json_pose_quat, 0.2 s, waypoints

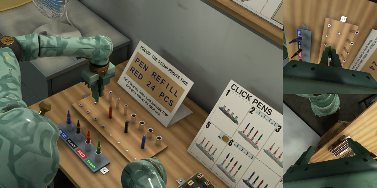R 349 7 243, 0 0 -100, 0 100 0, 110. L 345 611 120, 0 1 -100, 87 50 0, 11. Base. Camera 166 -477 1159, 22 70 -68, 97 -20 10
{"right": {"position": [0.349, 0.007, 0.243], "rotation": [0.000, 0.000, -1.000, 0.000], "gripper": 0.110}, "left": {"position": [0.345, 0.611, 0.120], "rotation": [0.005, -0.501, -0.865, -0.004], "gripper": 0.011}, "base": [0.000, 0.000, 0.000]}

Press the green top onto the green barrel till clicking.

{"left": {"position": [0.340, 0.559, 0.139], "rotation": [0.005, -0.501, -0.865, 0.001], "gripper": 0.000}}
